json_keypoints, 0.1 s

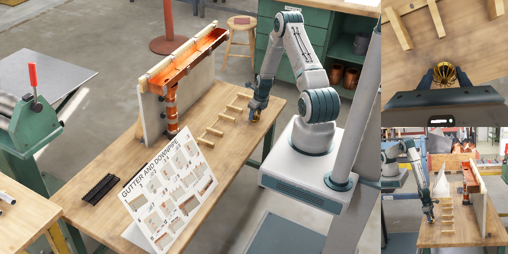R 420 -359 35, 16 -4 -99, -25 -97 0, 56. Base. Camera -125 1073 1211, 42 -64 -64, -85 -52 -4
{"arm": {"points": [401.2, -353.3, 153.6, 429.8, -321.9, 35.1, 411.1, -395.4, 35.4]}, "base": [0.0, 0.0, 0.000]}

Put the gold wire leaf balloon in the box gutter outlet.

{"arm": {"points": [401.3, -353.3, 161.5, 428.4, -327.9, 43.1, 412.6, -389.6, 43.3]}, "base": [-0.1, 0.0, 0.000]}
